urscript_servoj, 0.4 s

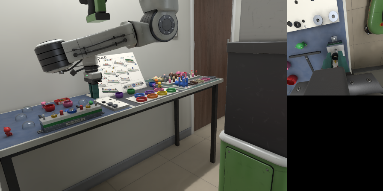R joints -83 79 95 114 -78 -90 51, 679 157 904, 0 0 -100, -99 -12 0, 19. Torso joints 407. Base. Camera -297 473 1171, 82 -51 -27, -54 -84 -7
servoj([-1.4407, 1.3734, 1.6496, 1.9918, -1.3577, -1.5763, 0.8969])
rq_move(204)
set_torso([0.407])
set_base([0.000, 0.000, 0.0000])

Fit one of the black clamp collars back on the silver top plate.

servoj([-1.4448, 1.3672, 1.6596, 1.9894, -1.3481, -1.5721, 0.9018])
rq_move(255)
set_base([0.000, 0.000, 0.0002])
